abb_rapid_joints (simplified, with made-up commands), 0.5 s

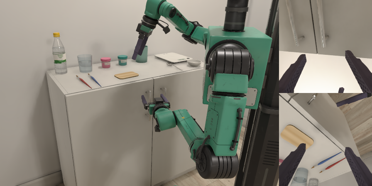R joints 79 68 -49 137 90 -106 68, 419 -212 495, 35 -1 -94, 5 100 0, 80. L joints -1 20 -64 111 19 -2 -12, 340 -187 304, 40 -92 0, 92 40 0, 80. Torso joints 602. Camera 155 809 742, 22 -90 -38, -97 -24 0
T_ROB_R: MoveAbsJ [78.6,68.1,-49.3,137.5,89.6,-106.2,67.7], v10, fine, tool0;
T_ROB_R: g_MoveTo 80.0;
T_ROB_L: MoveAbsJ [-1.1,20.1,-64.4,111.1,19.4,-2.3,-11.8], v10, fine, tool0;
T_ROB_L: g_MoveTo 80.0;
Set_torso [602.5];

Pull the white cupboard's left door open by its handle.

T_ROB_R: MoveAbsJ [79.2,67.5,-48.7,136.9,90.3,-107.1,67.7], v150, fine, tool0;
T_ROB_L: MoveAbsJ [-1.2,20.1,-64.2,111.9,18.6,-3.0,-11.0], v150, fine, tool0;
Set_torso [549.4];
